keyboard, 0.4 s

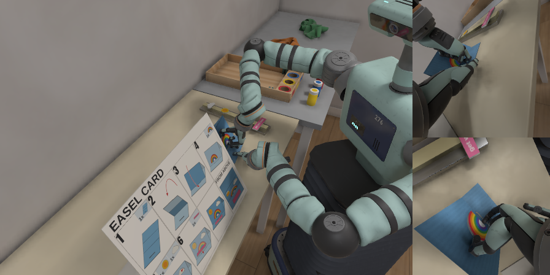R 65 705 807, -78 56 29, 53 83 -18, 21, tips 13 17 90, 14 62 91, 5 38 53. L 146 748 680, 0 100 -1, 42 -1 -91, 25, tips 46 -87 62, 22 -121 82, 3 -130 84. Base. Camera 737, 0 65 76, 100 0 0

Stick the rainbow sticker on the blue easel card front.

R> r1 z3 thumb 1 -9 2 index -1 10 2 L> x15 middle 0 1 0
